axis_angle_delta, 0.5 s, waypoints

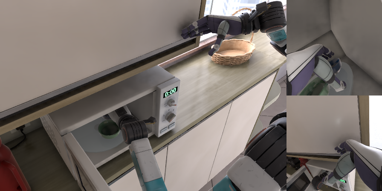R 385 55 448, 5 85 -53, 98 7 21, 93, tips 15 -10 122, 21 103 119, 4 105 123, -13 105 119, -28 101 98. L 590 231 94, 57 -22 -79, -81 2 -59, 93, tips 14 9 121, 21 -101 120, 4 -102 123, -12 -102 120, -28 -99 100. Camera -55 590 782, 62 -46 -63, -60 -80 0

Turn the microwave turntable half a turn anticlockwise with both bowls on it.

right position: 0.0 0.0 0.0
left position: -5.7 2.1 1.7; rotation: 0.36 -0.12 0.93 2.8; thumb: 0.1 -0.1 0.0; index: 0.0 0.0 0.0; ring: 0.0 0.0 0.0; little: 0.0 0.0 0.0
